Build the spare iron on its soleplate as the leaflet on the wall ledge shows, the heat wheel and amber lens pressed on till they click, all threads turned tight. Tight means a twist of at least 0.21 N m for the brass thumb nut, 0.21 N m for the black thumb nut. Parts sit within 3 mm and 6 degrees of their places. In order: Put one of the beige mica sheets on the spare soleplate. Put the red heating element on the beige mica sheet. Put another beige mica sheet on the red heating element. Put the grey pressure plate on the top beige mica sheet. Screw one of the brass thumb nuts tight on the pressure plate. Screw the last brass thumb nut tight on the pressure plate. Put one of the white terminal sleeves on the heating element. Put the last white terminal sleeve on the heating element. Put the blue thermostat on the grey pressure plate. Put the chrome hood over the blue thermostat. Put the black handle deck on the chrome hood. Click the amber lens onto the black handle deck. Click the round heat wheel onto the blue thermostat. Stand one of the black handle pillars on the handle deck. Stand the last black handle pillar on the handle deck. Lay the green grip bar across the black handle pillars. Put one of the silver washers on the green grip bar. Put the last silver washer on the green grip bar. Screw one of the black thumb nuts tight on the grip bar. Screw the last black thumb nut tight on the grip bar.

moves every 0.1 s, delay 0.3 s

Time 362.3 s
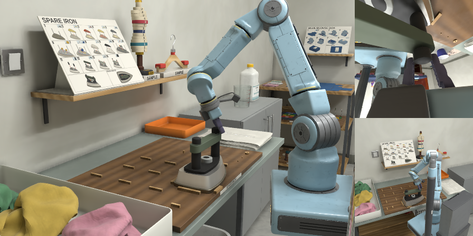C512 R539583570541591507482500598031e578482568

R494500493
R517500496
R528500503
R522500507
R506500508
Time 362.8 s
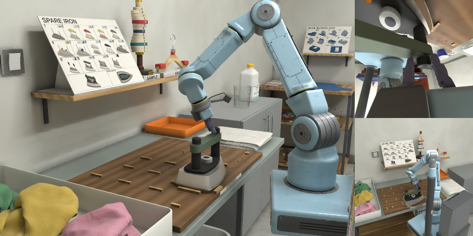C512 R533583568541591507482500598033e573485571

R484500504
R471500497
R476500494
R494500493
R517500496e511494497
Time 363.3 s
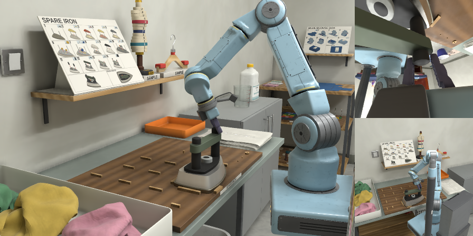C512 R536583570542591507482501598031e577484570

R528500503e521490495
R523500507
R505499508
R483500505
R472500497
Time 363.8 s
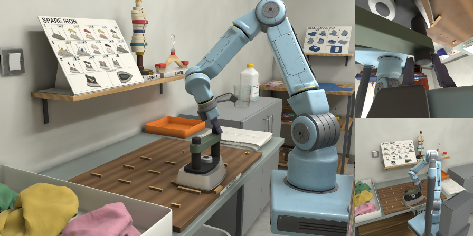C512 R539583570541591507482500598032e577483569

R477500494
R494500493
R517500496
R528500503
R523500508
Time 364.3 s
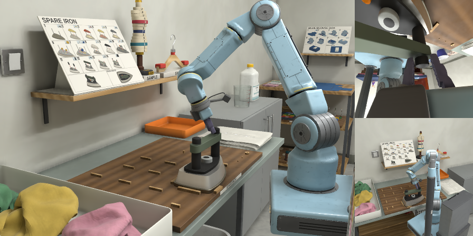C512 R531583569542591507483500598031e573485571

R506500508
R483500504e491508510
R471500497e481513512
R475501494
R492501492
